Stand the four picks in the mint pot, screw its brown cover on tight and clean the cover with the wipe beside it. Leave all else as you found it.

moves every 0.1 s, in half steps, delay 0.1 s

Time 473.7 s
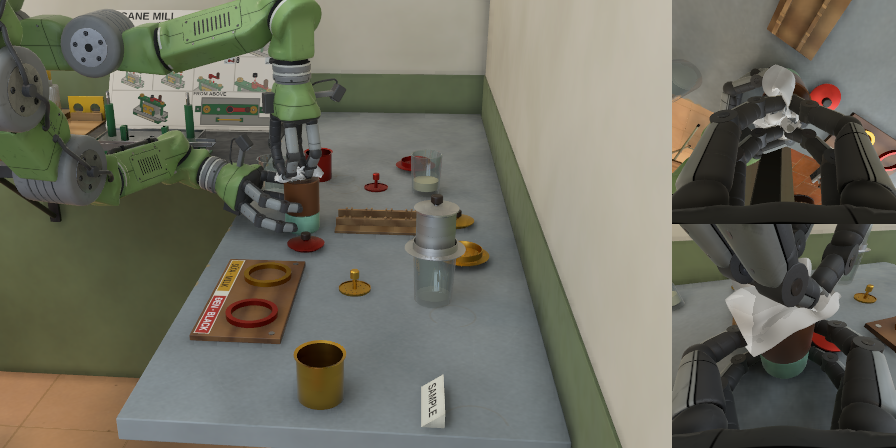C522 R482616558590526464463500407050t518467646i518533646m482533646r482467646e403582509 L482600556501600500541500409000t518509643i518494642m482493642r482508642e406549566

L531510504
L520508523
L504508535
R497498501501500498500 L484506530
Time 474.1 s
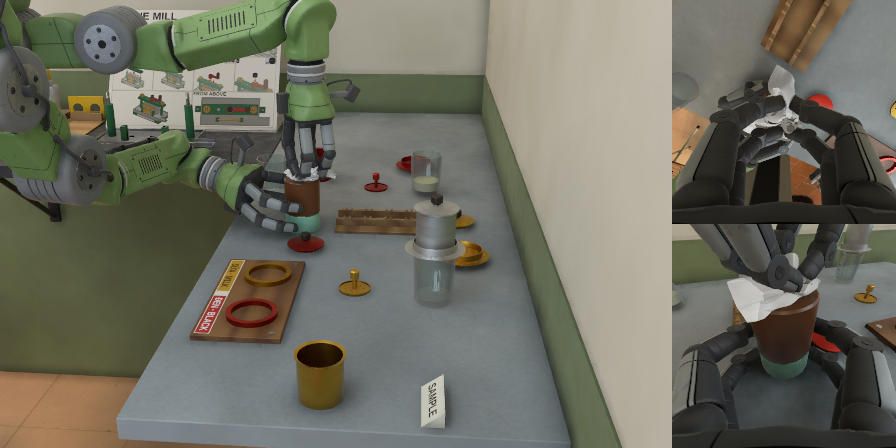C522 R483616558590526465463500407050t518467646i518533646m482533646r482467646e403582509 L486600559500600500541500409000t519509644i518494642m482493642r482508642e410548567

L468506516
L464508496
R502500496 L469510477r500465476
Rt500510498i500482496m500481496r500518496 L485514466
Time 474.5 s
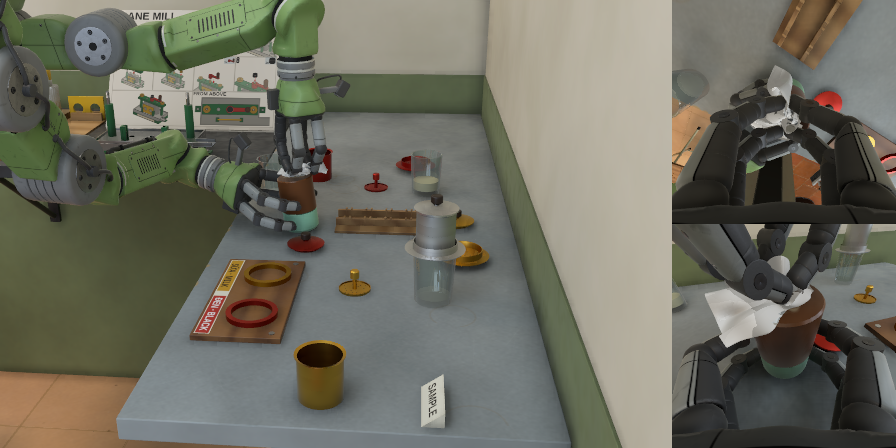C522 R482616558590525465463501407048t519470646i518534646m482534646r482468646e403582509 L482599559503600500541499409000t519509644i518494642m482493642r482508643e405549567

Rt500506499i500483497m500483497r500515497 L505516467
Rt500503500i500484498m500485498r500512498 L519514478
Rt500502500i500486498m500487498r500510499 L523512498
Ri500488498m500489498r500509499 L516506518
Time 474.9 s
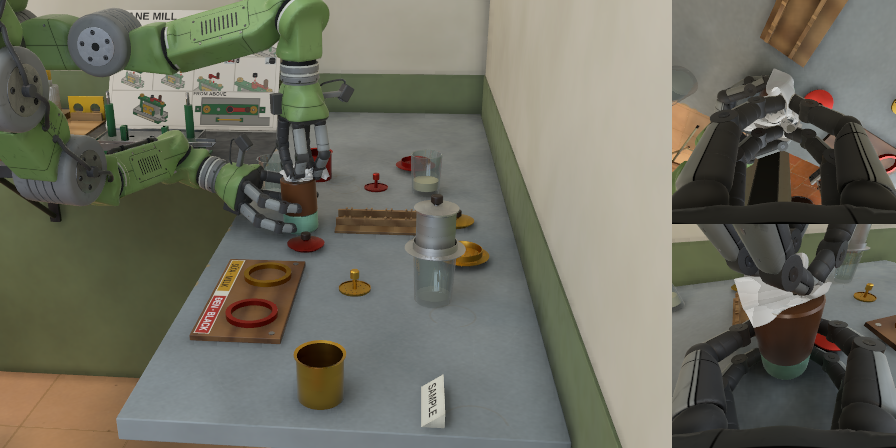C522 R482617558590526465463500407050t519468647i518534647m482534646r482467646e403582509 L485600556500600500542500409000t519509644i518494642m482493642r482507643e409548566

Ri500490498m500490499r500508499 L501504531t499474484
Ri500491498m500490499 L484504530
Rt500507498m500489498r500511498 L468506516
Ri500490498m500488498 L466508497i500533477
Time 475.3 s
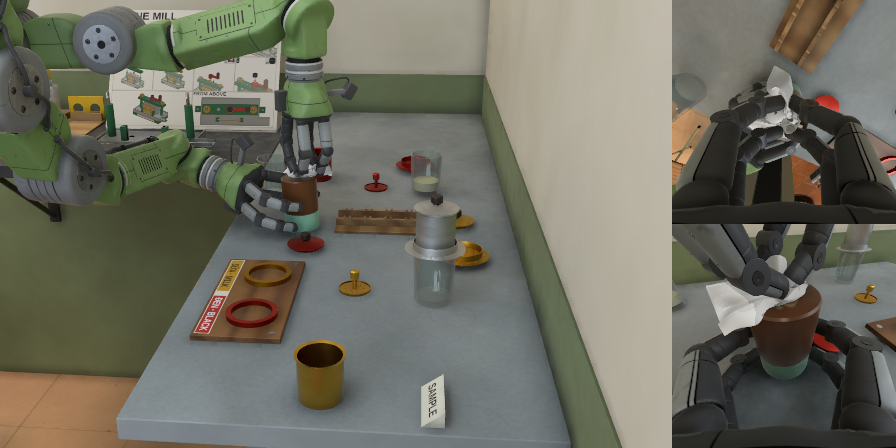C522 R482616558590526465463500407049t519468647i518533646m482534646r482466646e403582509 L484599561501600500541499409000t519509644i518494642m482493643r482508643e407548568

L472510476
Rt500503500i500489498m500489499 L487514467
Ri500488498r500510499 L506516468
Rt500499500i500487498m500490498r500509499 L519514478
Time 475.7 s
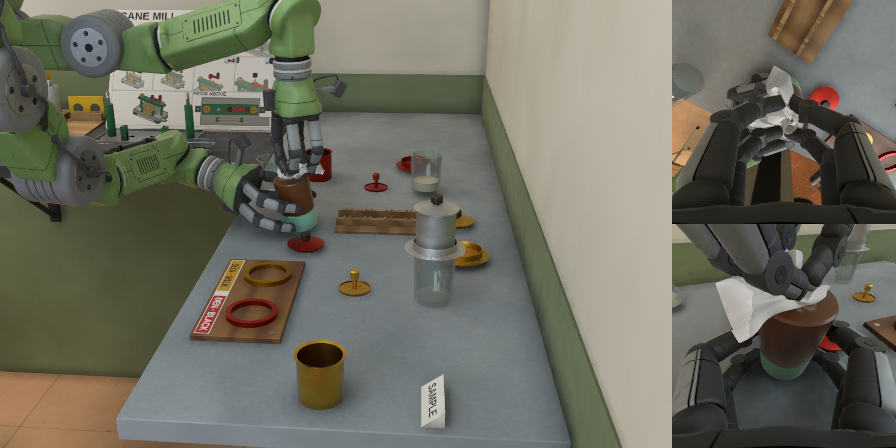C522 R482616558590526464463501407050t519472646i518538647m482535646r482467646e403582509 L483599557502600501542500409000t519509644i518494642m482493643r482508643e406549566

Rt500498500i500488498m500491499r500507499 L523512498m500535476
Ri500489498m500492499 L520508509
Rt500501500i500486497m500489499r500509499
Rt500506499i500486497m500486498r500513498
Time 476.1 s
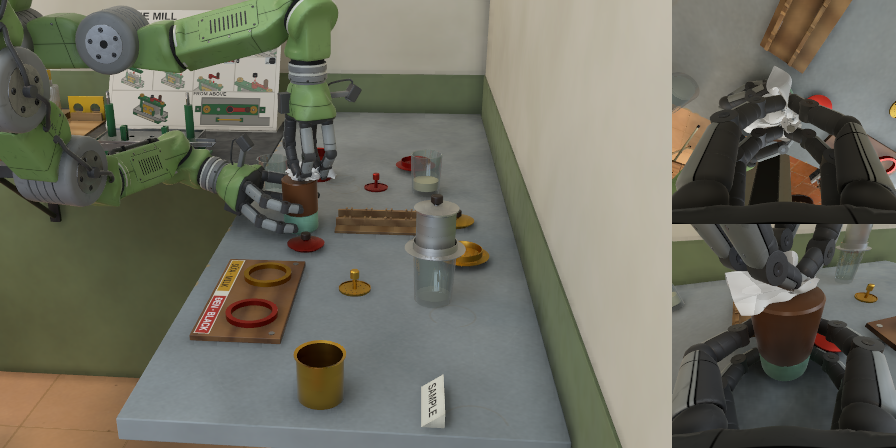C522 R483617558590526465463500407050t519468646i518534647m482534646r482466646e403582509 L487600557500600500541500409000t519509644i518494642m482493643r482507643e411547566

Rt500508498i500484496m500484497r500515497
Ri500485496
Ri500486496m500486497r500514497
Rt500506499i500487497m500487498r500513498
Ri500488497m500488498r500512498 L498494499
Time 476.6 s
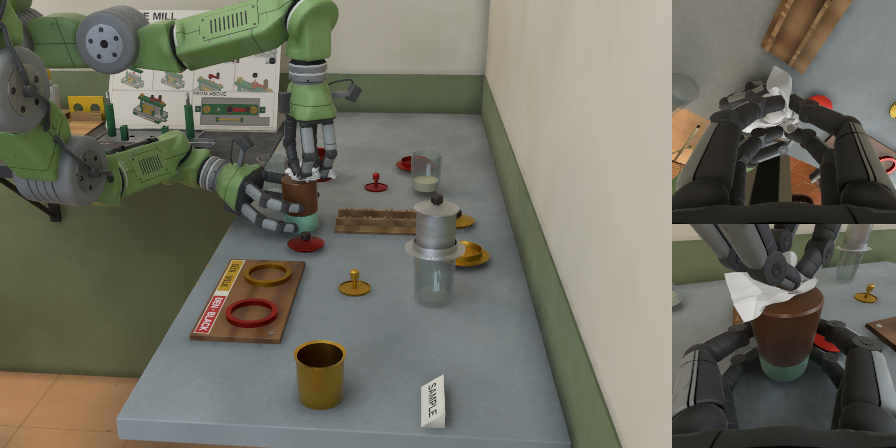C522 R483617558590526465463500407049t519468646i518533647m482533646r482466646e403582509 L487600557500600500541500409000t519509644i518494642m482493643r482507643e411547566

Rr500513497 L498488499
Ri500489497 L500476500
L499460502
L498448508
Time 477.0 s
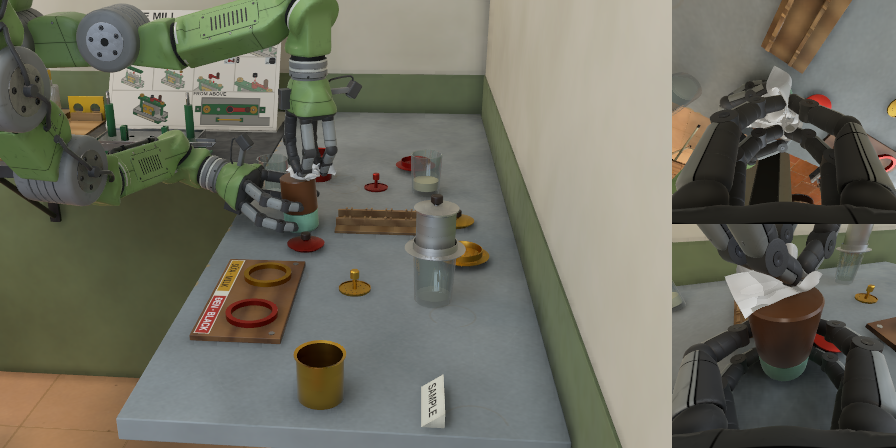C522 R482616558590526465463500407048t519468646i518532646m482533646r482466646e403582509 L487596557500600500541500409000t519509644i518494642m482493643r482508643e411545566

L499446515
L500454520
L500466518
L501480512
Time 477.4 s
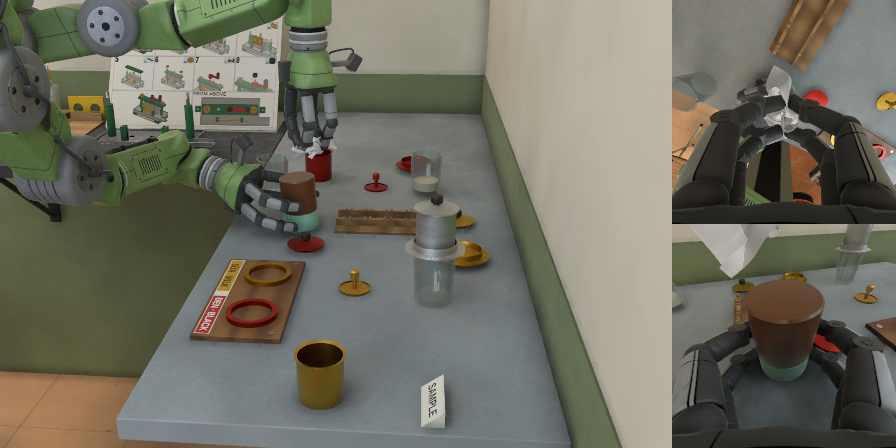C522 R482616558590526465463500407048t519468646i518532646m482533646r482466646e403582509 L487586561500600500541500409000t519509644i518494642m482493643r482508643e412539568

hold
hold
hold
hold
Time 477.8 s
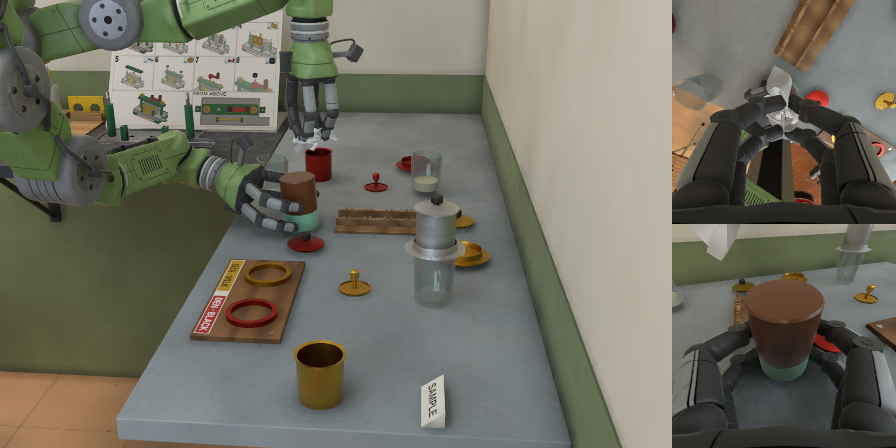C522 R482616558590526465463500407048t519468646i518532646m482533646r482466646e403582509 L488585562500600500541500409000t519509644i518494642m482493643r482508643e412539568

hold
hold
hold
hold
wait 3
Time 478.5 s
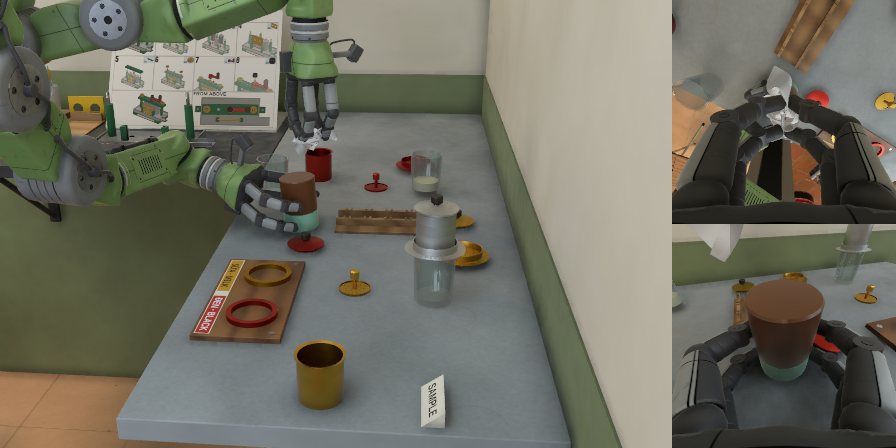C522 R482616558590526465463500407048t519468646i518532646m482533646r482466646e403582509 L488585562500600500541500409000t519509644i518494642m482493643r482508643e412539568

hold
hold
Ri501489498m501487497r501514497
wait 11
Ri501490498m501489498r501513498 L499490513
Rt500503499i500495499m500495499r500506499 L500480533
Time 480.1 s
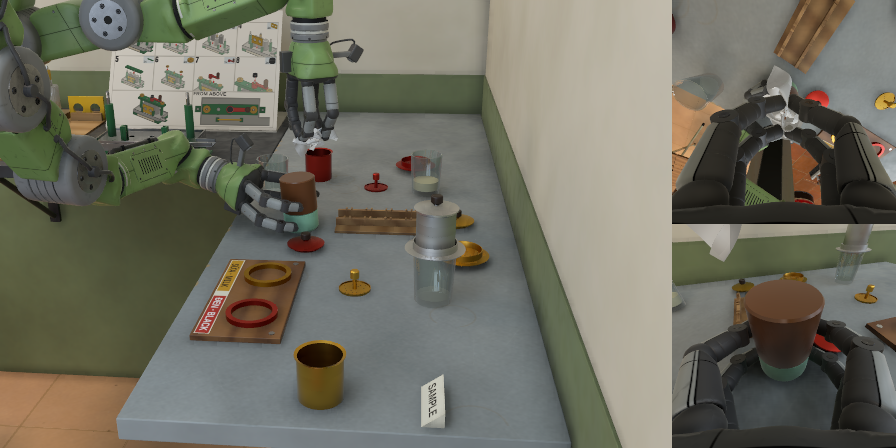C522 R482616558590526465463500407048t519468646i518532646m482533646r482466646e403582509 L488585562500600500541500409000t519509644i518494642m482493643r482508643e412538568

Rt500499500i500501500m500501500r500499500 L501472564
Rt500499500 L503472588
Rt500498500i500502500m500501500r500499500 L502490598
R496498500t500498500i500502500m500502500r500498500 L502518594
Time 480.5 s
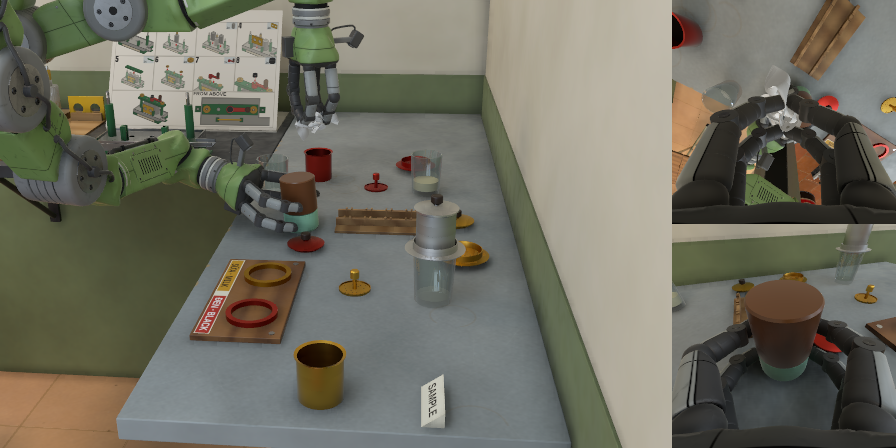C522 R482616558590526465463500407051t519466646i518534646m482534646r482464647e403582509 L488580577500600500541500409000t519509644i518494642m482493643r482508643e413535575

R490496502t500496500i500504500m500504500r500496500 L501558578
R480494506t500492500i500507500m500508500r500494500 L501588558
R465490512t500494500m500506500e496496503 L500606542e501566516
R454484518e495496506 L499610535503500499500e500568513
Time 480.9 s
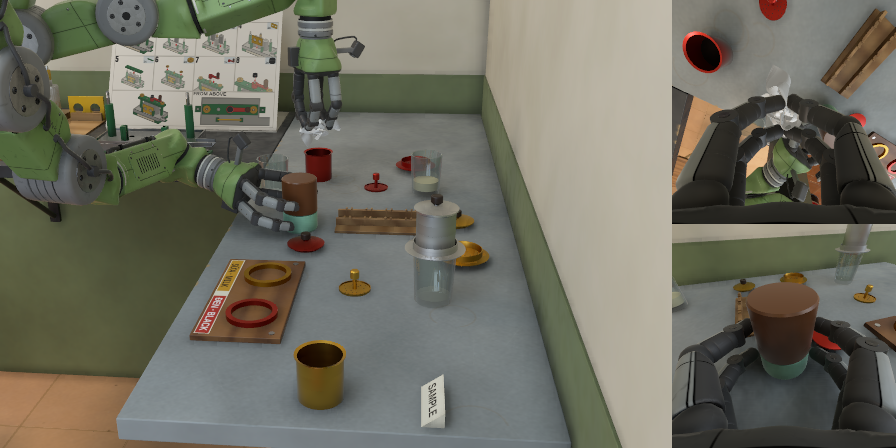C522 R478615560590526465464500407065t519459646i518540646m482541646r482459647e402582509 L489596593499600499541500409000t519509644i518494642m482493643r482508643e414544581

R446478521r500499500 L498602528
R441474523 L498586519
R436462523 L498564508
R436452523 L499546502t499475485i500532478m500534477
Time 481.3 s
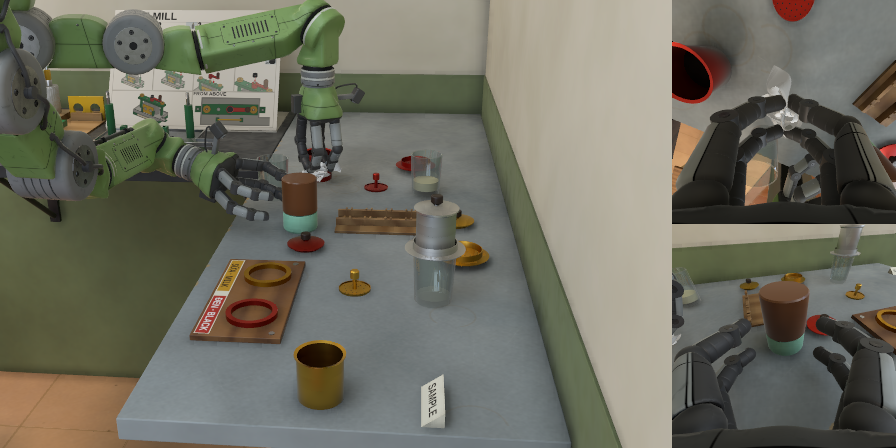C522 R468611564590526465464500407067t519458646i518541646m482542646r482458647e398580512 L489614598499600500541500409000t519509644i518494642m482493643r482508643e414553582

R448456517 L498528499t499485492i500521488m500522487r500477487
R465466512 L499518497t499507500i500495501m500496500r500504500
R482482505 Lt499523502i500474504m500476503r500524503
L499502497t500526503i500469505m500472504r500528504
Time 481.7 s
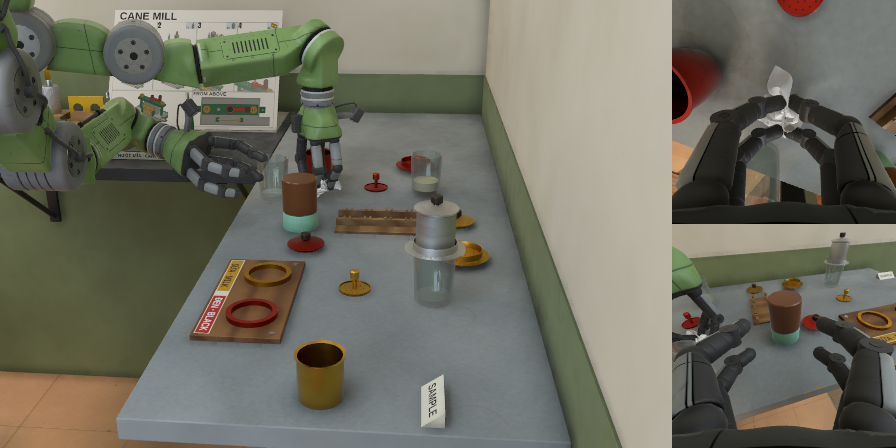C522 R458603568590526465464500407067t519458646i518541646m482542646r482458647e396578514 L489620598500600500541500409003t519512644i518493642m482491643r482509643e414555582

Lt500518502i500476503r500523503
Lt500506501i500490501m500490501r500510501
R499498497 Li500498500m500498500r500502500
Lt500499500
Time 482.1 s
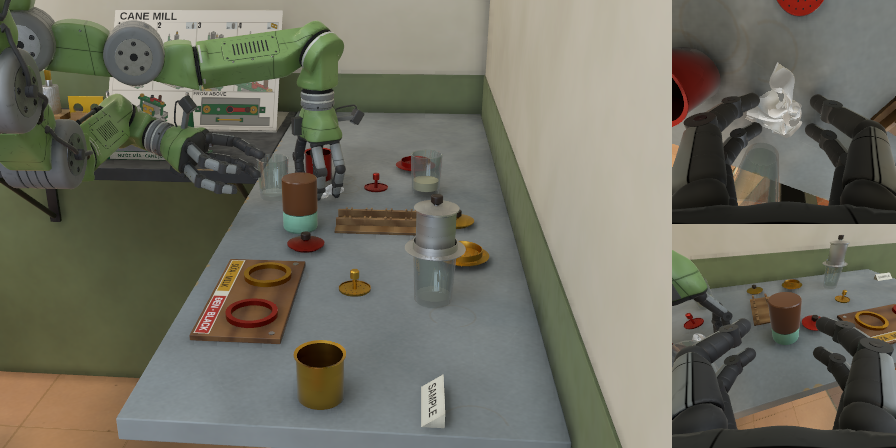C522 R458603568590526465463500407067t519458646i518541646m482542646r482458647e396578514 L489620598500600500541500409053t518535647i518466647m482466647r482534647e413555582

hold
R499498497 L499498497
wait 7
L499496497
L499488497
L499476497
L496460498
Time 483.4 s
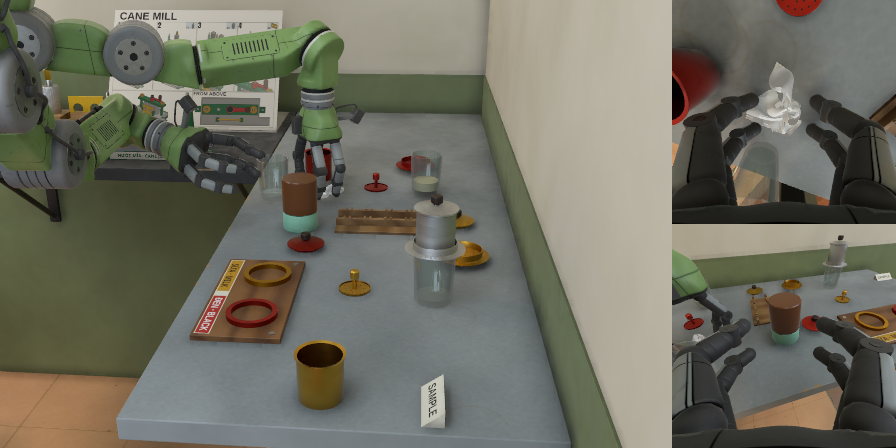C522 R458603568590526465463500407067t519458646i518541646m482542646r482458647e396578514 L489619598500600500541500409052t518534647i518466647m482466647r482534647e414554582

L496440498
L497420496
L494408495
L484410492
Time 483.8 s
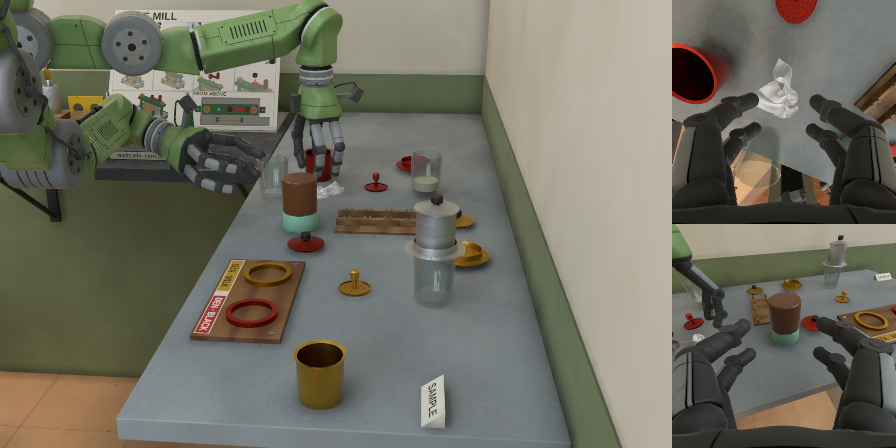C522 R458603568590526465463500407067t519458646i518541646m482542646r482458647e396578514 L489605598500600500541500409052t518534647i518466647m482466647r482534647e413548582

L472424489
L466450488
L468476489
L482492492
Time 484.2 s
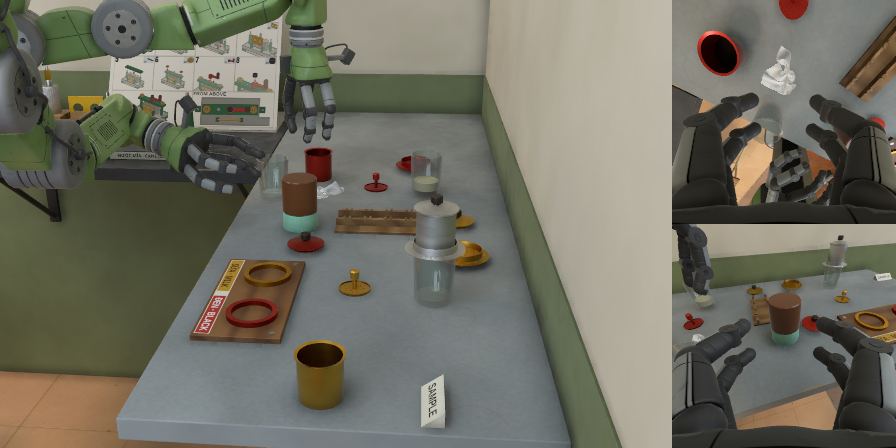C522 R458602568590526465463500407067t519458646i518541646m482542646r482458647e396578514 L483591596501600500541500409052t518534647i518466647m482466647r482534647e408544581

L494498495
L499500497
hold
hold
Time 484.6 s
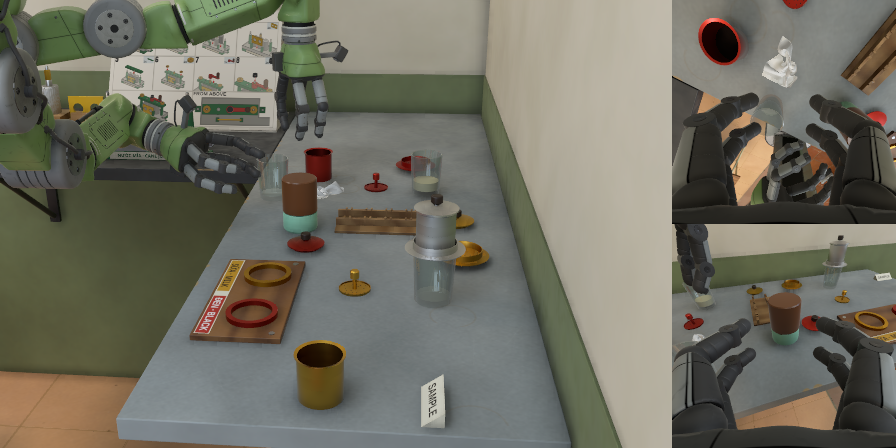C522 R458603568590526465463500407067t519458646i518541646m482542646r482458647e396578514 L482591596500600500541500409052t518534647i518466647m482466647r482534647e408544581

hold
hold
hold
hold
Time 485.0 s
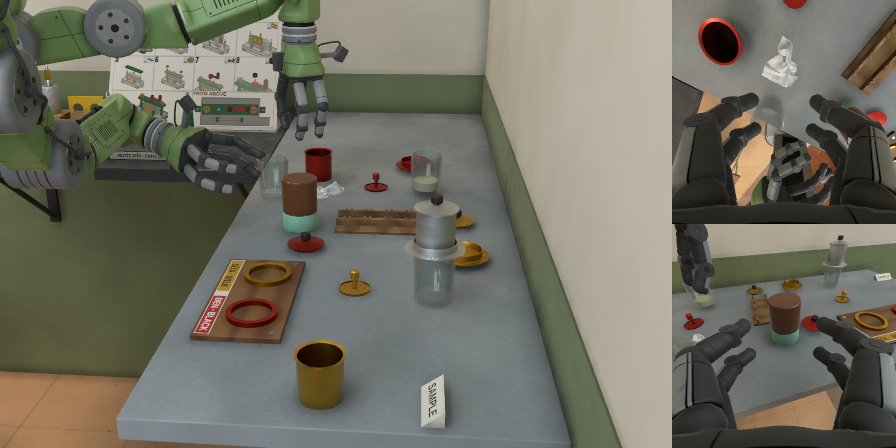C522 R458602568590526465463500407067t519458646i518541646m482542646r482458647e396578514 L482591596500600500541500409052t518534647i518466647m482466647r482534647e408544581

hold
hold
hold
hold
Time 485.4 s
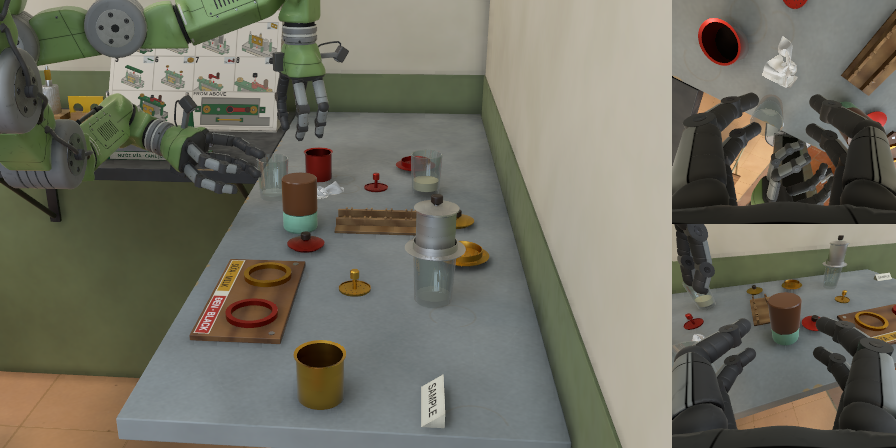C522 R458603568590526465463500407067t519458646i518541646m482542646r482458647e396578514 L482591596500600500541500409052t518534647i518466647m482466647r482534647e408544581

hold
hold
hold
hold
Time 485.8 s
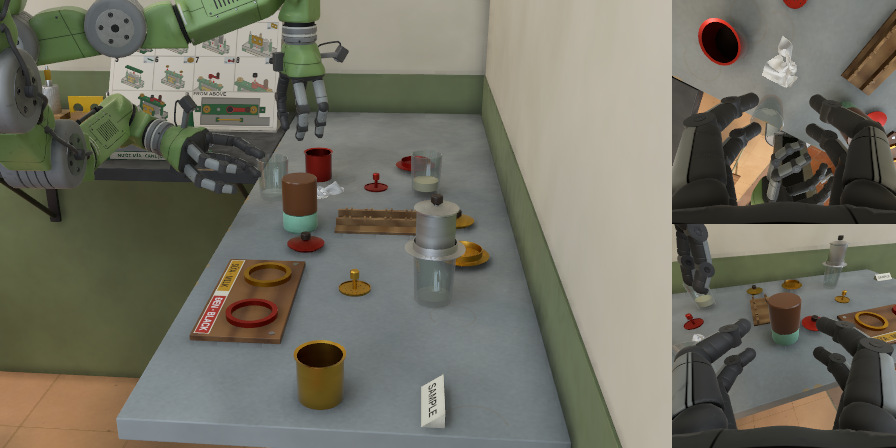C522 R458602568590526465463500407067t519458646i518541646m482542646r482458647e396578514 L482591596500600500541500409052t518534647i518466647m482466647r482534647e408544581

done
